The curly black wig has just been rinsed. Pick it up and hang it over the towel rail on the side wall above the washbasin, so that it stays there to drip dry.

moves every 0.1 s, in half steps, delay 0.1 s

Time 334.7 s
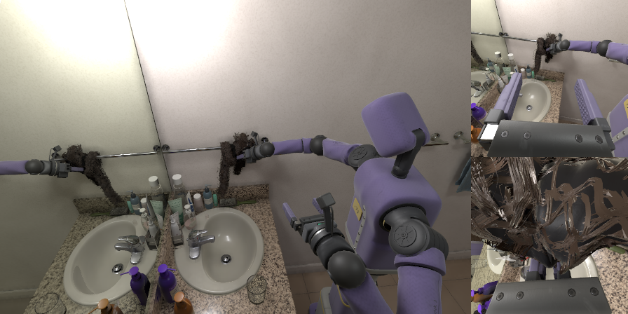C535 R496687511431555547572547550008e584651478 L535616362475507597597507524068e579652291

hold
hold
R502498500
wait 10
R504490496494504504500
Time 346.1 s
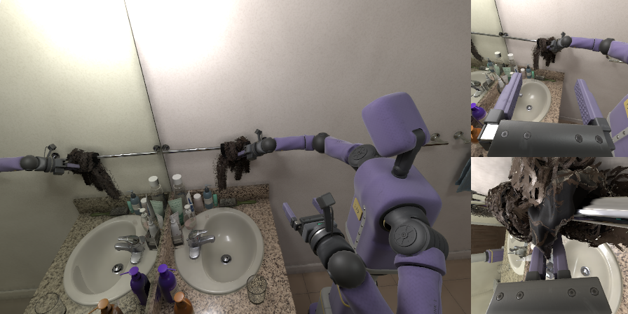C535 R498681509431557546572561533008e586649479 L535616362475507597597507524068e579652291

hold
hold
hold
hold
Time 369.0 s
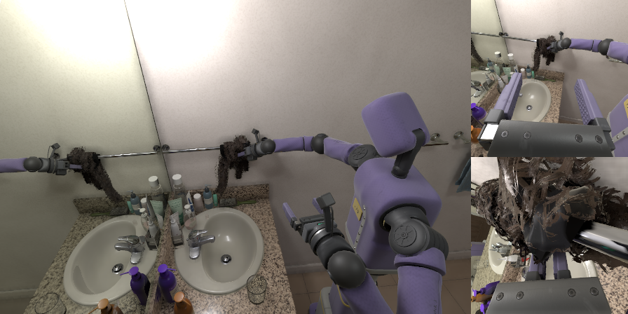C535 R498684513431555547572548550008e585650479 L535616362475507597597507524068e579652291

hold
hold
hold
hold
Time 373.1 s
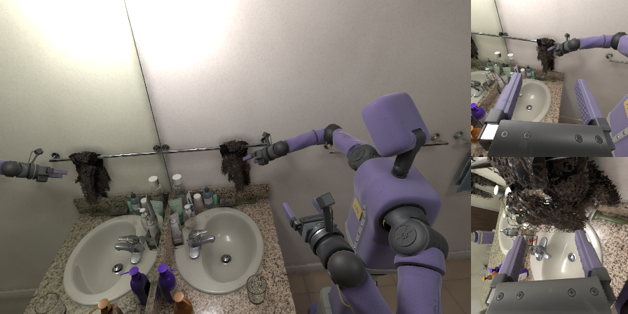C535 R510680494429559538570556545064e597642484 L535616362475507597597507524068e579652291

R527496429476496503500
R518498453484498503500
R509498476
hold
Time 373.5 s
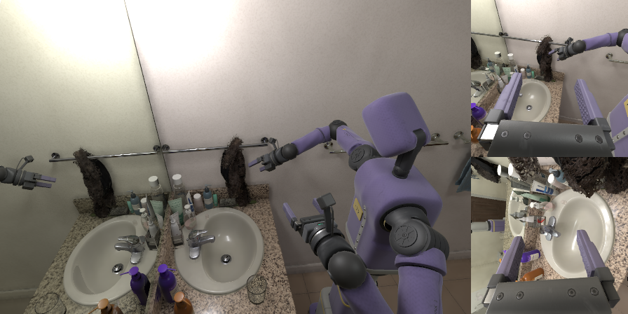C535 R514679480426562527567564537068e601637485 L535616362475507597597507524068e579652291

hold
R504500500
hold
hold
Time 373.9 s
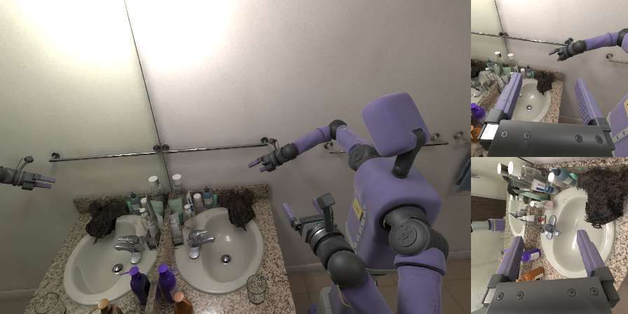C535 R514680480426562527567564537068e601637485 L535616362475507597597507524068e579652291

hold
hold
hold
hold
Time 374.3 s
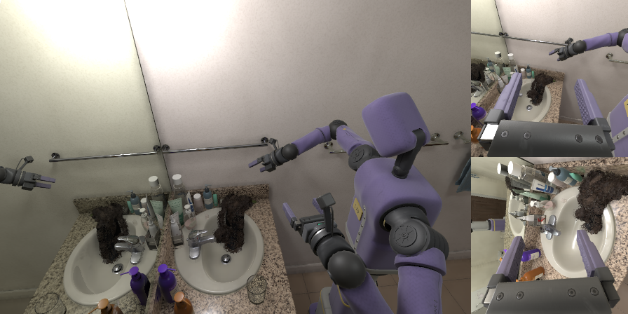C535 R514680480426562527567564537068e601637485 L535616362475507597597507524068e579652291

hold
hold
hold
hold
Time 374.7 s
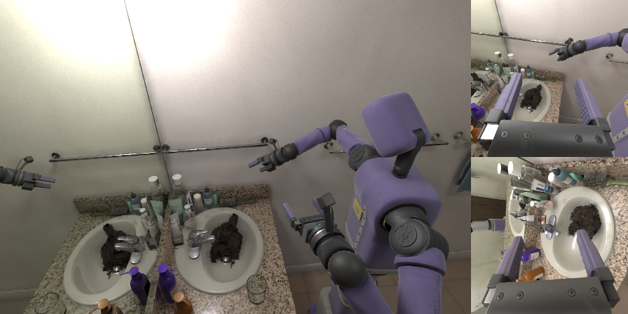C535 R514680480426562527567564537068e601637485 L535616362475507597597507524068e579652291

hold
hold
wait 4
R500500496492504500500
R498502492484510501500
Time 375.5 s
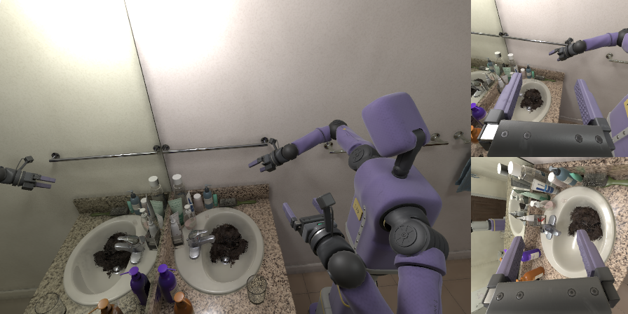C535 R514680480426562527567564537068e601637485 L535616362475507597597507524068e579652291

R496504490480518503500
R495506488474520503500
R495506486472522501500
R495504484472522501500
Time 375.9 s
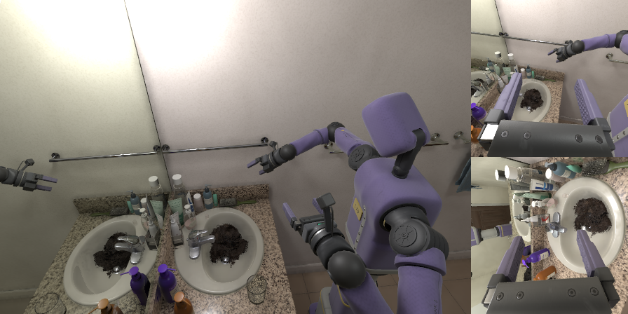C535 R513681478428565525569570518068e599640484 L535616362475507597597507524068e579652291

R495504484474522503500
R495506486474522503500
R493506484472520503500
R493504484472522503500
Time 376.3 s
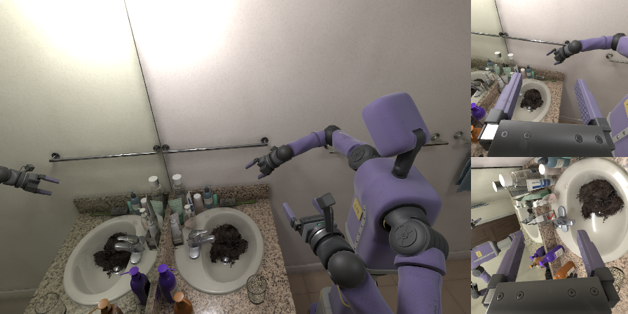C535 R511682475431569524569572492068e596643483 L535616362475507597597507524068e579652291

R495504484472522503500
R495504482472522503500
R493502482474520503500
R493502482474520501500
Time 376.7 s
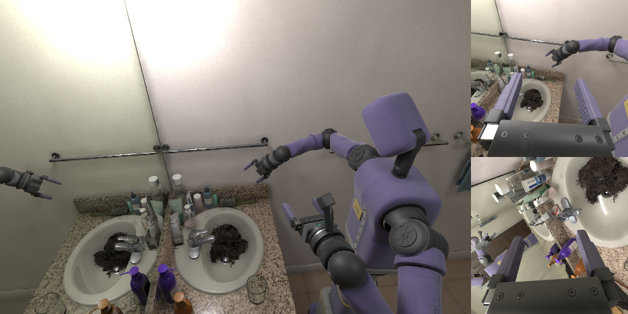C535 R509684472433572520564569465068e593646482 L535616362475507597597507524068e579652291

R493502482472522501500
R493502482472522503500
R493502482472522503500
R493502480472522503500
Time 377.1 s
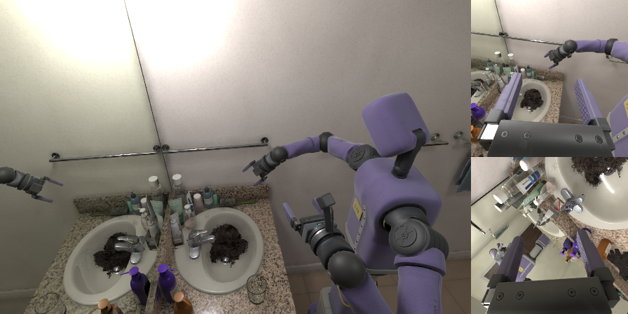C535 R507684468435575515555559441068e591649481 L535616362475507597597507524068e579652291

R491500480472522503500
R491500480474520503500
R491498480474520503500
R489498481472522503500
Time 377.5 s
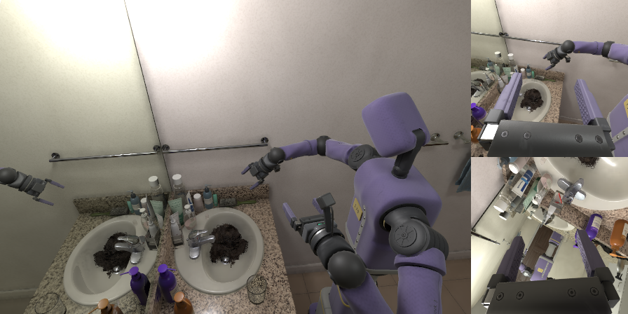C535 R504685464436576510542546422068e588653479 L535616362475507597597507524068e579652291

R489498481472522501500e479510489
R489496481472522501500
R487496481472522503500
R485496481474522503500
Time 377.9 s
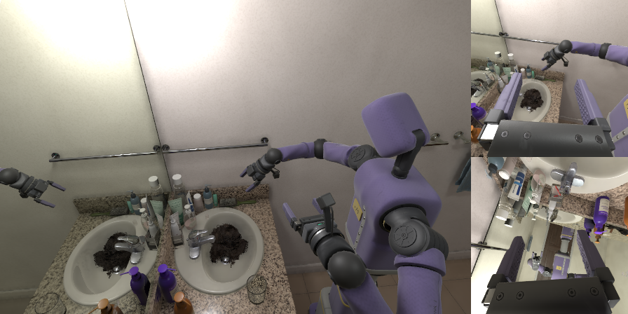C535 R501685460436577504527528408068e584655477 L535616362475507597597507524068e579652291

R485496479474520503500
R485494481474520503500
R487494485476518503500
R491494488482514503500
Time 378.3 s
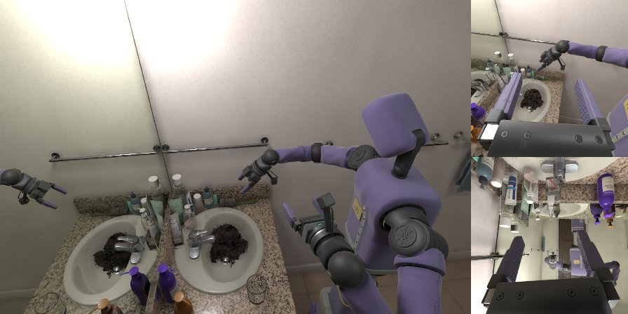C535 R497684456434576499511508401068e581658474 L535616362475507597597507524068e579652291

R498496492
R502498498498502500500
hold
hold
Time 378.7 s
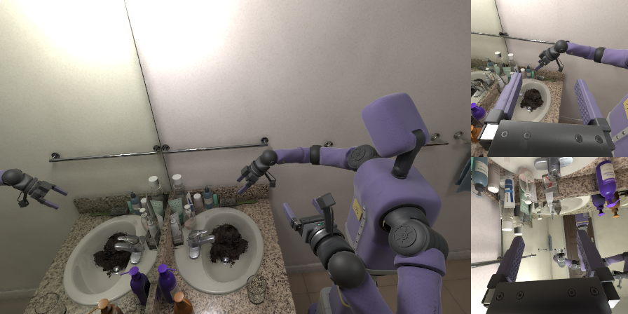C535 R495684454434575497504500400068e580659473 L535616362475507597597507524068e579652291

hold
hold
hold
R504500502
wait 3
R502500498 L504502500
R502506498e494508498 L504506500e496508500
